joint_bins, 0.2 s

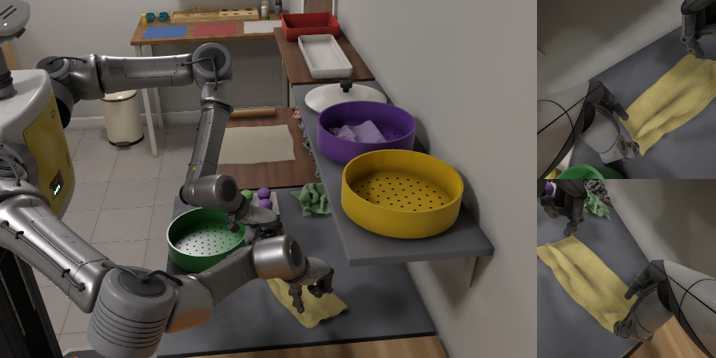R joints 65 61 -88 106 51 -32 39, 666 -193 62, 1 0 -100, 77 64 1, 26, tips 14 21 134, 16 80 135, 7 46 80, -11 43 72. L joints 92 25 -113 112 47 -78 140, 584 -15 60, 0 0 -100, -95 -31 0, 27, tips 14 -21 134, 16 -81 136, 7 -47 80, -11 -43 72. Torso joints 736. Base. Camera 524 -1027 919, 6 84 -54, 100 -9 -3

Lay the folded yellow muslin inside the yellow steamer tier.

118 128 140 134 110 115 158 64 128 128 128 128 128 128 128 128 128 128 128 128 126 136 125 130 114 142 118 66 128 128 128 128 128 128 128 128 128 128 128 128 128 128 128 128
